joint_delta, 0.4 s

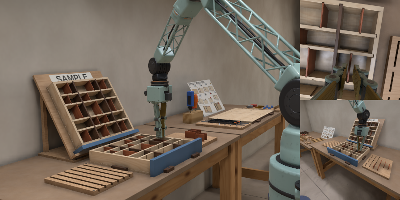R joints 25 47 91 0 42 -26, 804 -357 94, 0 0 -100, 2 -100 0, 16. Torso joints 149. Camera -177 1108 477, 58 -81 -12, -82 -58 -2

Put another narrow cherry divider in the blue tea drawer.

R538495497501511462500
